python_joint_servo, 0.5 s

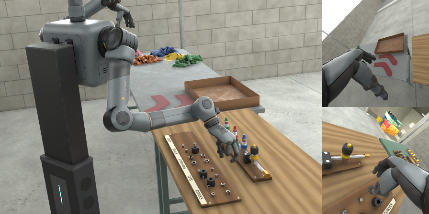R joints -31 12 18 110 -15 -77 80, 234 -569 101, -2 0 -100, -9 -100 1, 40, tips 16 19 124, 26 75 124, 6 75 125, -13 40 67. L joints 48 66 -19 123 63 -98 51, 560 230 531, 0 0 -100, -100 0 0, 96, tips 17 13 122, 29 -106 123, 6 -107 125, -18 -107 121. Torso joints 875. Base. Camera -1036 -1279 841, 73 59 -34, 61 -79 -7
right.servo_j([-0.547, 0.215, 0.310, 1.927, -0.269, -1.348, 1.393])
right.gripper.move(0.040)
right.move_thumb(0.016, 0.019, 0.124)
right.move_index(0.026, 0.075, 0.124)
right.move_middle(0.006, 0.075, 0.125)
right.move_ring(-0.013, 0.040, 0.067)
left.servo_j([0.841, 1.160, -0.340, 2.151, 1.104, -1.703, 0.895])
left.gripper.move(0.096)
left.move_thumb(0.017, 0.013, 0.122)
left.move_index(0.029, -0.106, 0.123)
left.move_middle(0.006, -0.107, 0.125)
left.move_ring(-0.018, -0.107, 0.121)
torso.move(0.875)
base.move(0.000, 0.000, 0.000)

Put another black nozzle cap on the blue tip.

right.servo_j([-0.933, 0.317, 0.220, 1.988, -0.080, -0.734, 1.042])
right.move_ring(-0.013, 0.040, 0.066)
left.servo_j([0.842, 1.159, -0.341, 2.150, 1.103, -1.702, 0.895])
